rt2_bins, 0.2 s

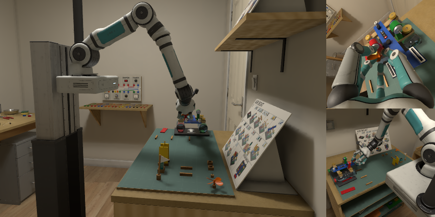R 569 195 1016, 3 84 -55, -1 -55 -84, 41, tips 0 -29 147, 16 -5 149, 17 23 146, -17 23 146, -16 -6 150. Base. Camera 600 -1149 1245, -12 98 -15, 99 12 1

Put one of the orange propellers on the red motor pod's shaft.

0 127 131 128 126 127 128 188 128 128 128 128 128 128 128 128 128 128 128 128 128 128 128 128 128 128
